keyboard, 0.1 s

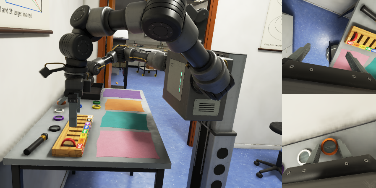R -454 426 1341, -70 71 -4, -5 1 100, 51. L -183 251 659, 0 100 0, -18 0 98, 110. Base. Camera 464, 2 25 97, 100 -9 0

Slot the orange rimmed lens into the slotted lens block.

R> d3 r15 s6 k1 e1 l1 x4
